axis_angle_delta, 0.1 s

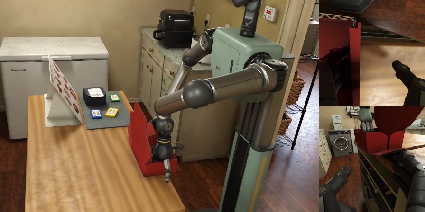R 322 -224 872, 39 92 -3, 92 -39 6, 80, tips 0 -50 145, 23 48 146, 0 48 147, -23 47 147. L 425 130 888, 0 15 -99, -1 99 15, 79, tips 0 50 145, 23 -47 147, 0 -47 147, -23 -47 147. Base. Camera 893 1242 1821, -32 -84 -45, -95 31 9

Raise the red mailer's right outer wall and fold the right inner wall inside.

right position: 0.9 2.2 3.4; rotation: -0.64 -0.76 -0.13 7.8; gripper: 8.0; thumb: 0.0 0.1 0.0; index: 0.0 0.0 0.0; middle: 0.0 0.1 0.0; ring: 0.0 0.0 0.0
left position: -0.1 0.0 -1.1; rotation: 1.00 -0.02 0.09 2.2; gripper: 8.7; thumb: 0.0 -0.1 0.0; index: 0.0 -0.7 0.1; middle: 0.0 -0.8 0.0; ring: 0.0 -0.9 -0.1
base: 0.0 0.0 0.0
